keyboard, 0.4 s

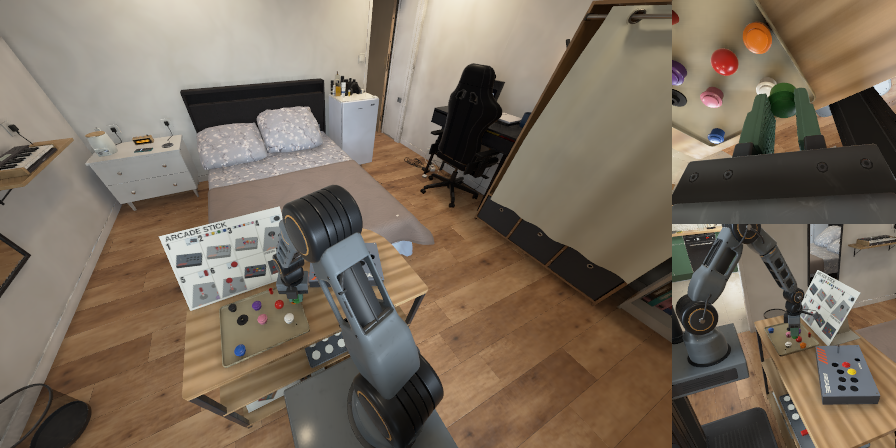R -137 702 405, 0 100 -1, 100 0 2, 23. Base. Camera 817, 0 67 74, 100 0 0

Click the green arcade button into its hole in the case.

> d65 r9 w60 x23
